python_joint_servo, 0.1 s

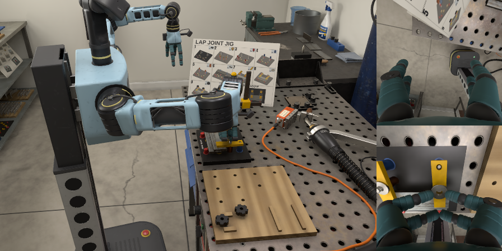R joints 103 35 -109 102 -78 78 -16, 451 -113 70, -5 1 -100, -18 -98 0, 16, tips 19 -16 109, 19 17 109, -19 8 105, -19 -8 105. L joints 3 105 9 109 -71 96 -69, 387 418 207, 0 0 -100, 0 -100 0, 112, tips 19 66 131, 19 -66 131, -19 -66 131, -19 66 131. Torso joints 671. Base. Camera 47 -1071 777, 22 82 -53, 96 -27 -1
right.servo_j([1.803, 0.612, -1.901, 1.779, -1.368, 1.354, -0.284])
right.gripper.move(0.016)
right.move_thumb(0.019, -0.016, 0.109)
right.move_index(0.019, 0.017, 0.109)
right.move_middle(-0.019, 0.008, 0.105)
right.move_ring(-0.019, -0.008, 0.105)
left.servo_j([0.058, 1.840, 0.154, 1.903, -1.245, 1.677, -1.207])
left.gripper.move(0.112)
left.move_thumb(0.019, 0.066, 0.131)
left.move_index(0.019, -0.066, 0.131)
left.move_middle(-0.019, -0.066, 0.131)
left.move_ring(-0.019, 0.066, 0.131)
torso.move(0.671)
base.move(0.000, 0.000, 0.000)

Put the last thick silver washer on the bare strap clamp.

right.servo_j([1.790, 0.609, -1.908, 1.778, -1.381, 1.341, -0.281])
right.gripper.move(0.002)
right.move_thumb(0.019, -0.011, 0.106)
right.move_index(0.019, 0.009, 0.105)
right.move_ring(-0.019, -0.009, 0.105)
